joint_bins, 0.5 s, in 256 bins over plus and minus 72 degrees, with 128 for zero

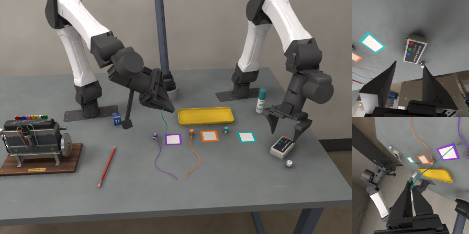R joints 31 -15 128 26 45 -97, 317 -43 154, 4 84 -53, -55 -43 -72, 5. L joints -2 11 105 52 72 -54, 404 296 65, 22 -30 -93, 81 59 0, 66. Camera 1023 -174 656, -79 16 -59, 21 98 -1

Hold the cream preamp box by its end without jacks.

128 128 128 128 128 128 10 127 131 128 125 128 126 224
